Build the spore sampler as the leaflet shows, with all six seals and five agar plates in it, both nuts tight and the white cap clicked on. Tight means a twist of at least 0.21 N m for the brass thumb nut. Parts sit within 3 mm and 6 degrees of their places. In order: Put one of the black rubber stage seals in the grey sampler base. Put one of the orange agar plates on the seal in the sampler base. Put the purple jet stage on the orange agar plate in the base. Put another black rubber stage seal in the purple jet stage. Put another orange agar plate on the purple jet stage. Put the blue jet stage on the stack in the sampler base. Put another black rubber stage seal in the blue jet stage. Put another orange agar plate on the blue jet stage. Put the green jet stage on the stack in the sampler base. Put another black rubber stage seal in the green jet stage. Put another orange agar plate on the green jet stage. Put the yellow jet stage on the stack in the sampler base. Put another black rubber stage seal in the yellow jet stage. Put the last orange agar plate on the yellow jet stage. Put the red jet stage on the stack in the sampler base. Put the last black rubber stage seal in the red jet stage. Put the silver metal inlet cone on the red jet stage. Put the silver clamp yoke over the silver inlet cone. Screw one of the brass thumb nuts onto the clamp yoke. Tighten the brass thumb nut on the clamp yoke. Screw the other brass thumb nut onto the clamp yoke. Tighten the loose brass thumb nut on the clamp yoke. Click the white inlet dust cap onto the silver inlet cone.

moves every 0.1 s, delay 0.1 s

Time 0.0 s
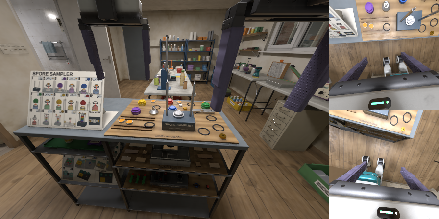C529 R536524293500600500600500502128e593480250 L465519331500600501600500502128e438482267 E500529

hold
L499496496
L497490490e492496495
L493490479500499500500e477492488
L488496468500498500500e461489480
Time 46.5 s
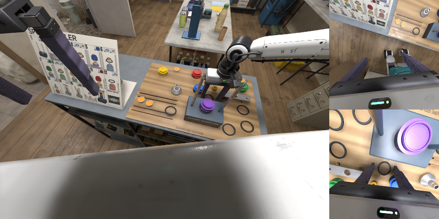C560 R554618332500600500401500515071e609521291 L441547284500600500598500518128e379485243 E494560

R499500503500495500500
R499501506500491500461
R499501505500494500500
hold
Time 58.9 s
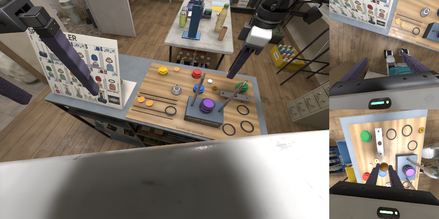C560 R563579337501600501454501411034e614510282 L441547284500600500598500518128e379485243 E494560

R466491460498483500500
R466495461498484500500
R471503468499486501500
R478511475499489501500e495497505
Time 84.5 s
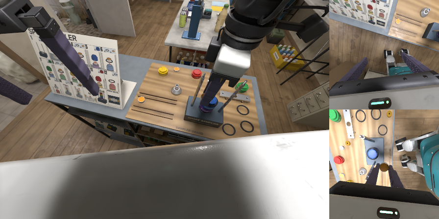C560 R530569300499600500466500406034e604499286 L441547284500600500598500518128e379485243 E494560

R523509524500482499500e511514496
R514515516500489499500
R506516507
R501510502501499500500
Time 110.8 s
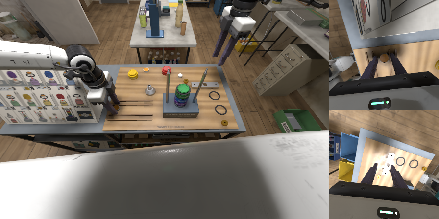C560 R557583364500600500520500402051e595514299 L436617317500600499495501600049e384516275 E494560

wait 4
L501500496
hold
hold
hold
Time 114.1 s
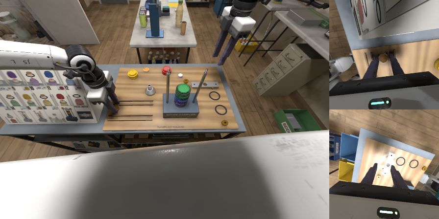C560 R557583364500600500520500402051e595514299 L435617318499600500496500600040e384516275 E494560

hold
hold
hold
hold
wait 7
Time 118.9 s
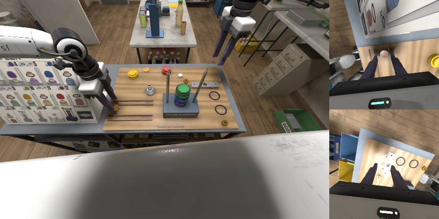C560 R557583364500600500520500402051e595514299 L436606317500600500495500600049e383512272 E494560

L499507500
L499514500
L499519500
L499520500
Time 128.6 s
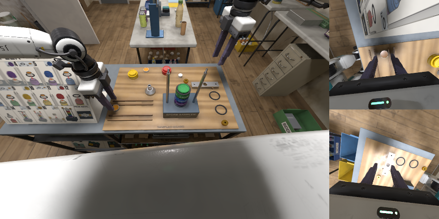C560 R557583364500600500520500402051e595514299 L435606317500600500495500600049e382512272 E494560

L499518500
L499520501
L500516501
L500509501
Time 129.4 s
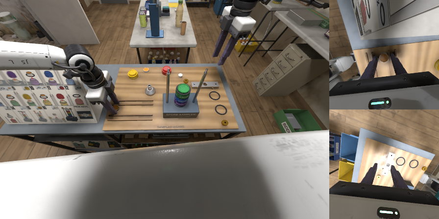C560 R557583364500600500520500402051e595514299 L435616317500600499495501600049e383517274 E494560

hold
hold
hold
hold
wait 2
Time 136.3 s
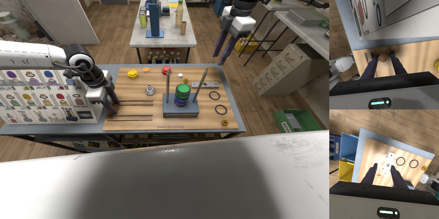C560 R557583364500600500520500402051e595514299 L435616318500600500496500600049e383517274 E494560

L499480503
L497474511500501500500
L496473516500503500500
L498475509500503500500
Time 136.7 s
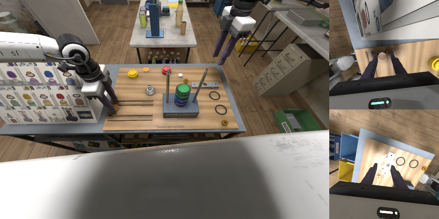C560 R557583364500600500520500402051e595514299 L435610319500600500495500600049e383514273 E494560

L501481497500502500500
L503493488500502500500
L503505485
L502513490
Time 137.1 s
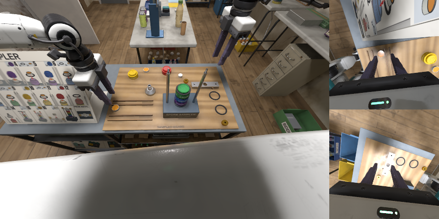C560 R557583364500600500520500402051e595514299 L434601320500600500500500600049e382511271 E494560

L502515495
L501510498e503500503
Le502497501
L500500501
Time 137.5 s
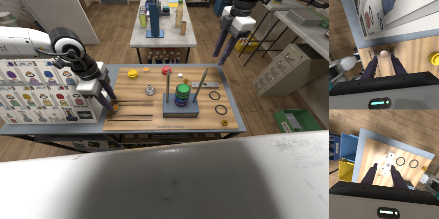C560 R557583364500600500520500402051e595514299 L435606317500600500500500600049e382513271 E494560

hold
hold
hold
L500506500
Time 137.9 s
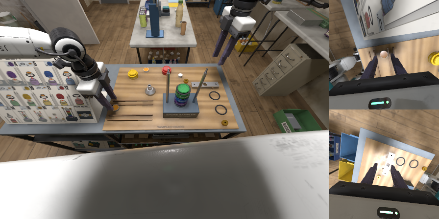C560 R557583364500600500520500402051e595514299 L435606317500600500500500600049e382512271 E494560

L499513500
L499518500
L499519500
L500515500
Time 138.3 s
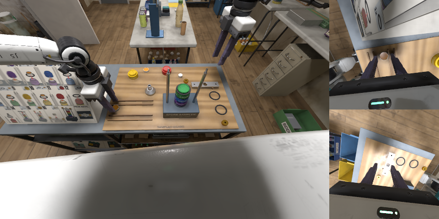C560 R557583364500600500520500402051e595514299 L435612317500600500500500600049e382515273 E494560

L500509501
L500504500
hold
hold
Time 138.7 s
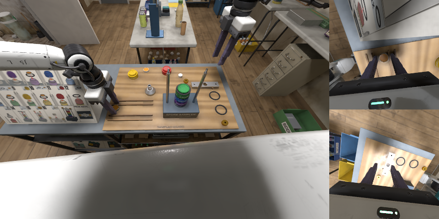C560 R557583364500600500520500402051e595514299 L435616317500600500500500600049e382517274 E494560

L500500500500500500481
hold
hold
hold
hold
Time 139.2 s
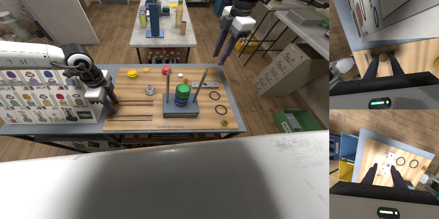C560 R557583364500600500520500402051e595514299 L435616318500600500499500600040e383517273 E494560

hold
hold
hold
hold
L500500497
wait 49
L500500500500500500500
hold
hold
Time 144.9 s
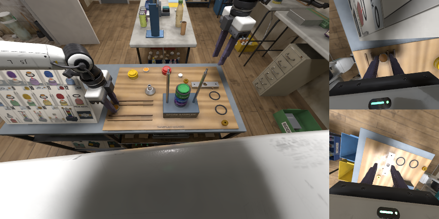C560 R557583364500600500520500402051e595514299 L435616318500600500498500600039e383517274 E494560

hold
L500500500500501500510
hold
hold
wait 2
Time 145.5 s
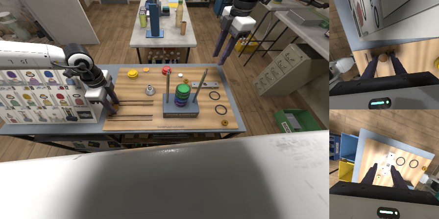C560 R557583364500600500520500402051e595514299 L435616318500600500498500600049e383517274 E494560

hold
L500498498
L500497496499501500500
L501498496
L501499496
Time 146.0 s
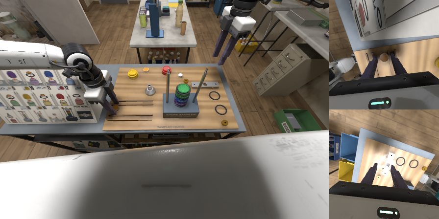C560 R557583364500600500520500402051e595514299 L435615317500600499500501600049e382517273 E494560

L500501497
L500503499
hold
hold
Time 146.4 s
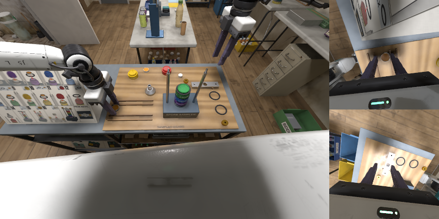C560 R557583364500600500520500402051e595514299 L435615316500600500500500600049e382517273 E494560

L500501500500500500481
hold
hold
hold
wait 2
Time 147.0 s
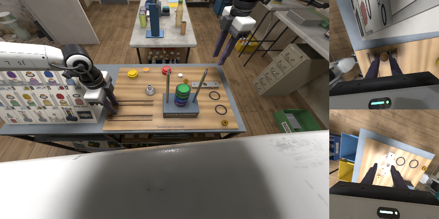C560 R557583364500600500520500402051e595514299 L435615316500600500500500600033e382517273 E494560

hold
L500501500500500500495
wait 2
L505492501
L512483504500501500500
L523474508
L532469511
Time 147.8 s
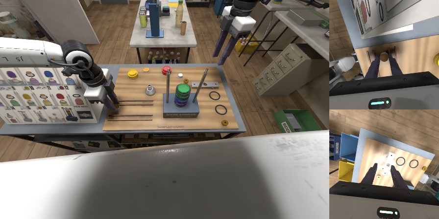C560 R558583364500600500520500402051e595514299 L438612317500600500500500600033e383515274 E494560

L538466513500501500500
L540467512500502500500e531482517
L541467512500502500500
L541467512
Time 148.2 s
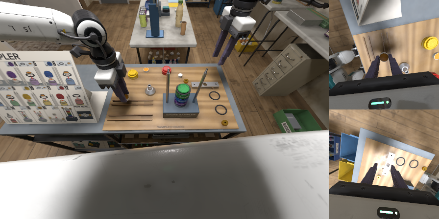C560 R557583364500600500520500402051e595514299 L453597322500600500502500600033e395508281 E494560

L541467513500501500500
L541468512500502500500
L542468511500502500500
L542468511501502499500
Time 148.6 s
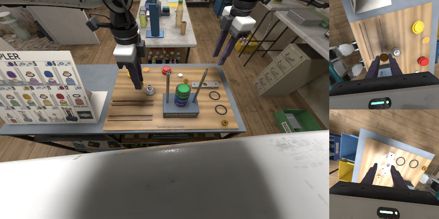C560 R557583364500600500520500402051e595514299 L472583328499600499504501600033e410503287 E494560

L543469509501503499500
L543470507500503500500
L543471502500503500500e544489500
L543473495501503500500
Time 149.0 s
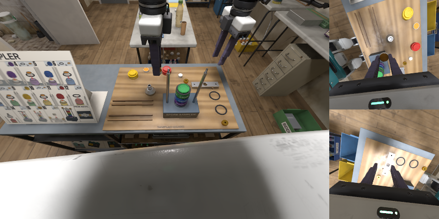C560 R557583364500600500520500402051e595514299 L491569332500600499508501600033e429499291 E494560

L539481485501503500500
L533490476500503500500
L525501472500503499500
L518509473500502499500
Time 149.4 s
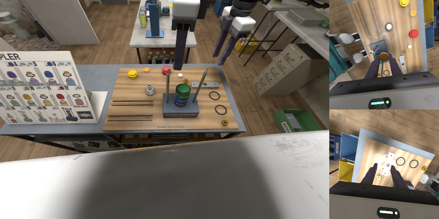C560 R557583364500600500520500402051e595514299 L508560326499600500513501599033e444495289 E494560

L509514482
L504516492
L501511498
hold
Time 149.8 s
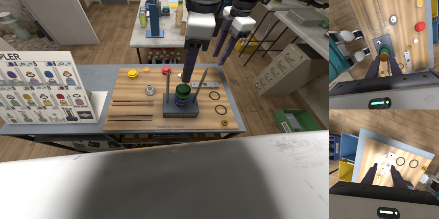C560 R557583364500600500520500402051e595514299 L513565318500600500514500599033e444496289 E494560

hold
hold
hold
L500507501
L500515502
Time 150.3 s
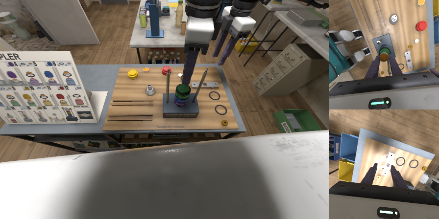C560 R557583364500600500520500402051e595514299 L514566318500600500514500599033e444496289 E494560

L501521502
L500523501
L500518500
L500511501500500500513
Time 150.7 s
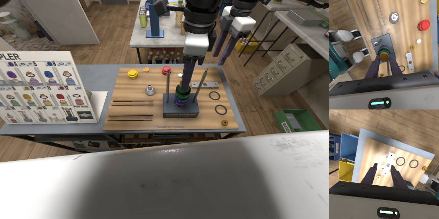C560 R557583364500600500520500402051e595514299 L514575318500600499514501599033e444500291 E494560

hold
L500502500
hold
hold
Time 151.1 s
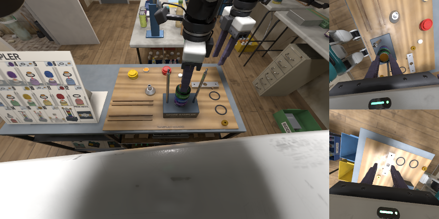C560 R557583364500600500520500402051e595514299 L514578319500600499514501599037e444501292 E494560

hold
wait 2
L500490502
L498481507500498500500
L493478518501494500500
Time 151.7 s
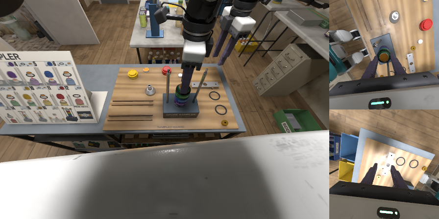C560 R557583364500600500520500402051e595514299 L514577319500600499514501599046e444501291 E494560

L488478529500490500500
L482481536500487500500
R500499500 L475487537500486500528
R501492496 L466493530500487500500e487498500
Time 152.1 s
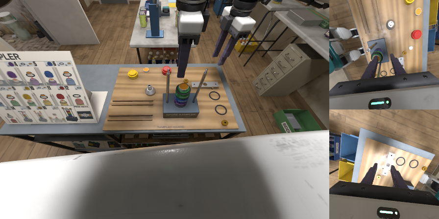C560 R557583364500600500520500402051e595514299 L510568328500600499503501600046e445499291 E494560

R503485491 L458498521500488501500
R507481480 L453500512501489501500
R512481468 L451504506501489500500
R514485460 L450506502500490500500
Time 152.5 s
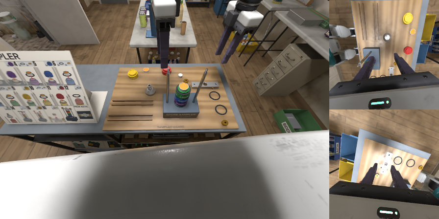C560 R559577359500600500520500402051e599512296 L491565340500600499481501598074e434498291 E494560

R516490456 L449508499500491500500
R517495455 L450509498500492500500
R517499454 L450511497500492501500
R516504454e527508467 L451513496500493501500e464502487
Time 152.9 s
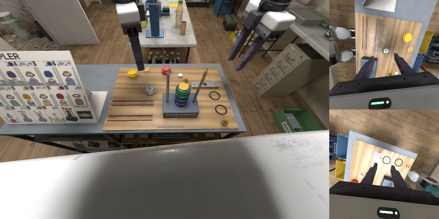C560 R566572341500600501520501402051e614512283 L468568340501600500467500595074e414498287 E494560

R516510456e524510467 L453515496499494500500e467503486
R514516463 L458518497499495500500
R510519472 L466521498500496500500
R506519483 L479521499
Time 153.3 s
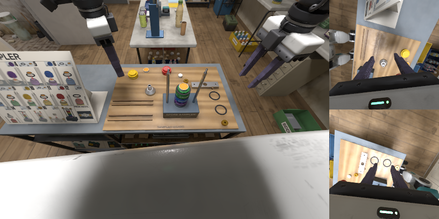C560 R573576323500600501520501402051e625517269 L448575338501600500458500591074e399501281 E494560

R503516493 L492517500500499501500
R501510498 L498510500
hold
hold
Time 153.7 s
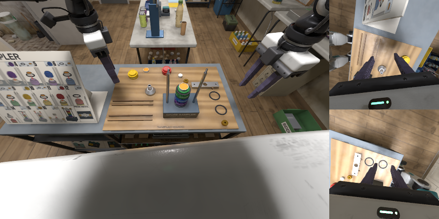C560 R575583318500600500520500402051e627521265 L442583338500600500456500590074e395504280 E494560

hold
B500500497
B500500488
B500500475
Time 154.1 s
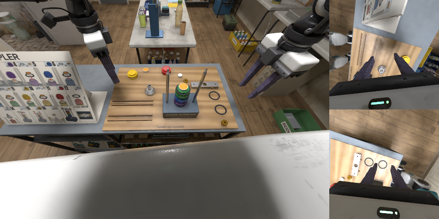C560 R575583318500600500520500402051e627521265 L442583338500600500456500590074e395504279 E494560

R501500500 L501500500 B500500462
L502500500 B500500450
R501500500 B500500441
R501500499 B500500434
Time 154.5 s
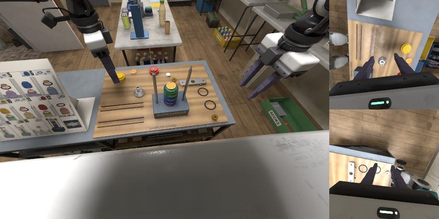C560 R575583318500600500520500402051e626521268 L442583338500600500456500590074e394504278 E494560

B500500429
L501500500 B500500427
B500500427
B500500430
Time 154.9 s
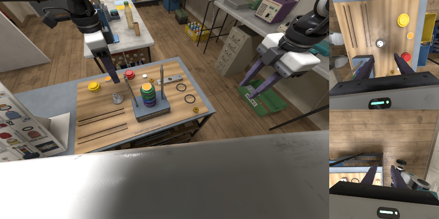C560 R575583318500600500520500402051e626521268 L442583338500600500456500590074e394504277 E494560

B500500435
B500500442
L499500500 B500500451
B500500463
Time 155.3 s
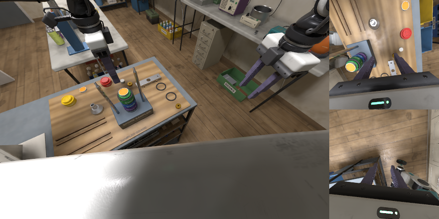C560 R575583318500600500520500402051e627521267 L442583338500600500456500590074e395504278 E494560

R499500501 B500500475
L499500500 B500500488
R499500501 L498500500
hold
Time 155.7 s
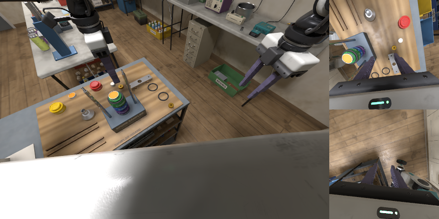C560 R575583318500600500520500402051e627521265 L442583338500600500456500590074e396504280 E494560

hold
hold
L495492498
L487485496
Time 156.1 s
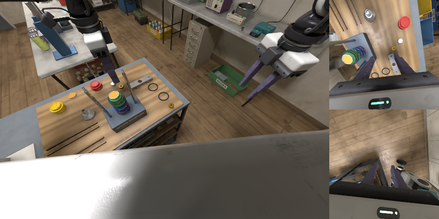C560 R575583318500600500520500402051e627521265 L441582338500600500456500590074e395504280 E494560

L473485492
L461490489
L453496486
L449503485
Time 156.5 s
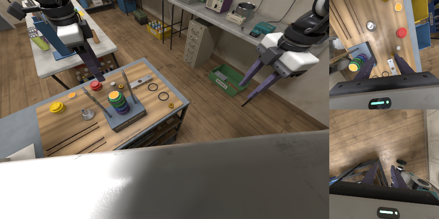C560 R575583318500600500520500402051e627521265 L428577334500600500456500590074e388503273 E494560

L449508485e473508472
L450511485e476508472
L450513485
L450515485
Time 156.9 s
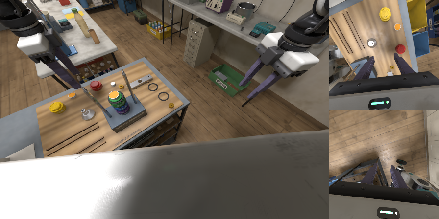C560 R575583318500600500520500402051e627521265 L405580327500600500456500590074e375507260 E494560

L451518486
L452519486
L453521486
L454523487500499501500e490512480
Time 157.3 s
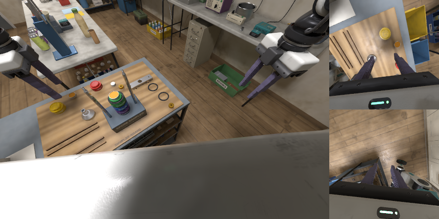C560 R575583318500600500520500402051e627521265 L384588320500600500456500590074e367514249 E494560

L458526489e492514484
L465527491e494516490
L478525494
L491519497
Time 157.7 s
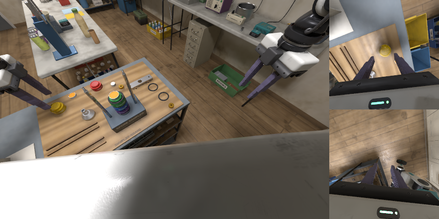C560 R575583318500600500520500402051e627521265 L367600315500600500456500590074e363521241 E494560

L498510499
L500503500500500500500
hold
hold
